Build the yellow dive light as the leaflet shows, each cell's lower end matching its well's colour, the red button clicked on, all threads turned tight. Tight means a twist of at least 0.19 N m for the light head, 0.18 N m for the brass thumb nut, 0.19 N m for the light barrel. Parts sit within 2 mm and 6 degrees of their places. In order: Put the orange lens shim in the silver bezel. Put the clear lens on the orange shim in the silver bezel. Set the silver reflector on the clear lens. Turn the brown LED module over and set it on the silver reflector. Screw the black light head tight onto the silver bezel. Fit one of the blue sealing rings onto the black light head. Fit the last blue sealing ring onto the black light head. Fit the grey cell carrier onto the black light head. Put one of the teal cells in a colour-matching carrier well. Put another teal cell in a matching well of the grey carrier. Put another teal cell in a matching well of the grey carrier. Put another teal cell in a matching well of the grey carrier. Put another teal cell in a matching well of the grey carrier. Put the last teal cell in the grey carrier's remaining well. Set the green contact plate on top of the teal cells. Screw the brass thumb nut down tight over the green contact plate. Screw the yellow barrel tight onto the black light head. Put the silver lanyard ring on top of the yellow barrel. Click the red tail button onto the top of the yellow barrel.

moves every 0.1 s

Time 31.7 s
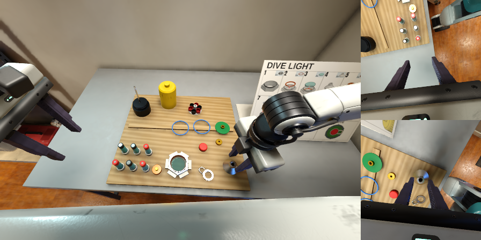C555 R548617289500600500520500402040e618523283 L433579288500600500490500400063e369526252 E498555

R499512500
R499513501
R499510500e494501505
R499506500e497499503
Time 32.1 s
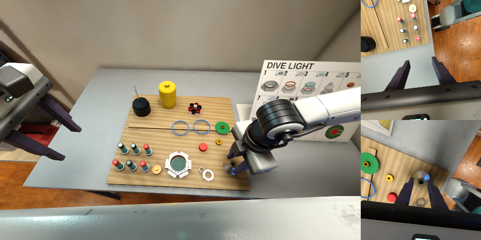C555 R548622289500600500519500402040e616525285 L433579288500600500490500400063e369526252 E498555

R500502500500500500500
R500501500
hold
R500500500500500500472
hold
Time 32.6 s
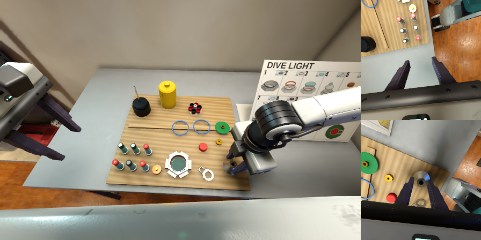C555 R548623289500600500519500402040e616525286 L433579288500600500490500400063e369526252 E498555

hold
hold
hold
hold
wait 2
